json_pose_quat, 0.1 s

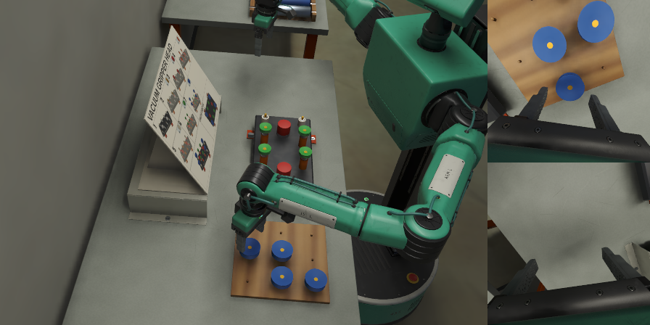R 402 -401 170, 0 0 -100, 61 79 0, 110. L 658 303 80, 0 1 -100, 81 59 0, 70. Base. Camera 945 1016 1151, -23 -65 -72, -96 28 5
{"right": {"position": [0.402, -0.401, 0.170], "rotation": [0.002, -0.320, -0.947, 0.002], "gripper": 0.110}, "left": {"position": [0.658, 0.303, 0.080], "rotation": [0.003, -0.452, -0.892, -0.002], "gripper": 0.070}, "base": [0.000, 0.000, 0.000]}

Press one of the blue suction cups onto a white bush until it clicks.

{}
